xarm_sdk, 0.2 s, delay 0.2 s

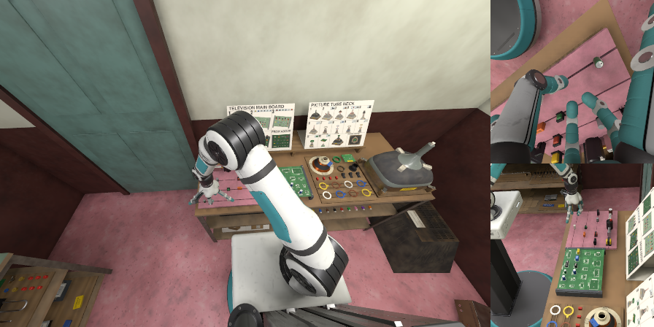R 435 332 77, 0 -1 -100, 100 0 0, 29, tips 0 -23 147, 113 -36 129, 13 19 147, -14 19 147, -111 -36 131. Base. Camera 16 183 909, 61 -5 -79, -8 -100 0
arm.set_servo_cartesian([435.0, 332.4, 77.3, 179.8, 0.6, 89.9])
arm.set_gripper_position(158)
arm.move_thumb(0.0, -22.7, 146.6)
arm.move_index(113.1, -36.4, 129.1)
arm.move_middle(12.9, 18.5, 146.6)
arm.move_ring(-13.6, 18.5, 146.6)
arm.move_little(-111.3, -36.0, 130.7)
base.move(0.0, 0.0, 0.0)

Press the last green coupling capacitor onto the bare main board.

arm.set_servo_cartesian([437.0, 383.0, 55.7, 179.8, 0.2, 90.0])
arm.set_gripper_position(160)
arm.move_index(112.3, -36.3, 129.1)
arm.move_middle(12.9, 18.7, 146.5)
arm.move_ring(-13.7, 18.6, 146.6)
arm.move_little(-113.4, -36.7, 128.5)
